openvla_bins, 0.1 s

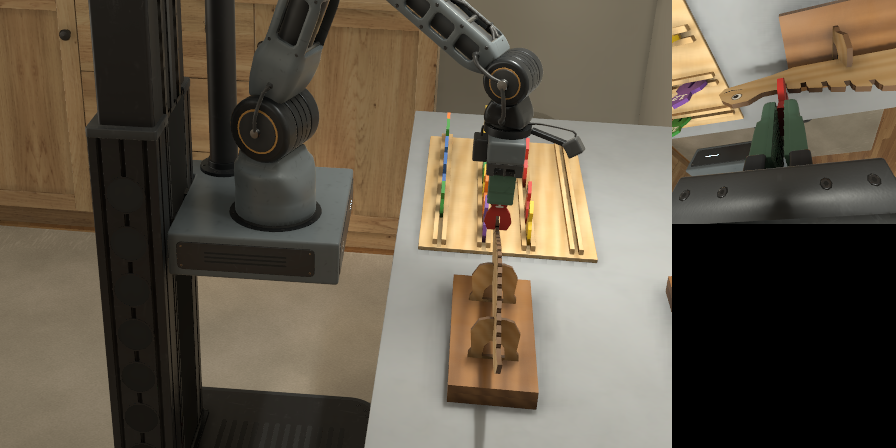R 250 -45 1665, -3 89 46, -13 45 -88, 6. Base. Camera 888, 2 -89 -46

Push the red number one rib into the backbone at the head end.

128 132 130 128 128 128 0 128 128 128
